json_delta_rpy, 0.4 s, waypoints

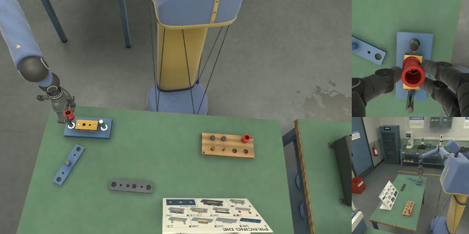R 457 -664 193, 4 -4 -100, -98 19 -5, 24, tips 0 -22 176, 15 25 178, -15 24 178. Base. Camera 1015 -319 1323, -39 13 -91, 15 99 7

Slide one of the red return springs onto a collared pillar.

{"arm": {"position": {"x": -6.1, "y": -30.2, "z": -17.3}, "rotation": {"roll": 2.0, "pitch": 2.7, "yaw": 0.1}, "grip": 0.06, "thumb": {"thumb_x": 0.0, "thumb_y": 25.6, "thumb_z": -11.0}, "index": {"index_x": 0.0, "index_y": -20.8, "index_z": -7.1}, "middle": {"middle_x": 0.0, "middle_y": -21.9, "middle_z": -8.0}}, "base": {"forward": 0.0, "left": -0.1, "turn_left": 0.0}}
